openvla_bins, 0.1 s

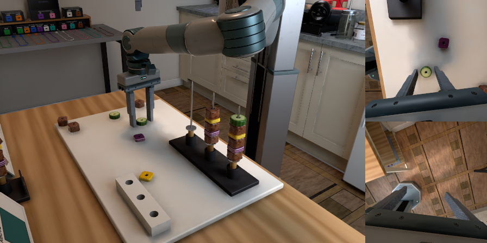R -216 -568 1544, -1 89 46, -8 -45 89, 128. L -134 -5 1029, -1 89 45, -76 29 -58, 56. Base. Camera 496, 1 -89 -46

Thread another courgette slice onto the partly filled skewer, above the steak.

128 128 128 128 128 128 255 128 128 128 128 128 128 69 128 128 128
